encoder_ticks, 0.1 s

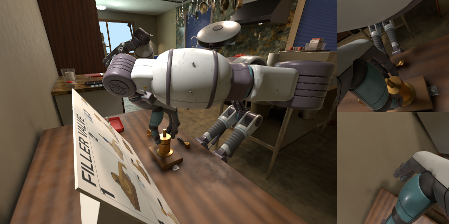R joints 105 53 -29 123 58 -95 139, 752 -231 332, 62 69 -36, 54 -72 -44, 119, tips 21 -14 152, 30 130 154, 6 130 155. L joints 139 51 -98 84 129 -115 -121, 695 340 91, -1 -1 -100, 94 33 -1, 38, tips 22 -29 153, 34 -87 155, 9 -87 155. Torso joints 272. Camera 886 756 375, -41 -82 -39, -89 45 -1
3248,2647,1717,3449,2708,965,3631,119,21,-14,152,30,130,154,6,130,155,3634,2633,932,3002,3519,743,671,38,22,-29,153,34,-87,155,9,-87,155,272

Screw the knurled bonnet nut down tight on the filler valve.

3244,2648,1716,3450,2706,968,3631,119,21,-14,152,30,130,154,6,130,155,3652,2641,898,2999,3546,783,720,39,22,-29,153,34,-88,154,9,-88,154,274
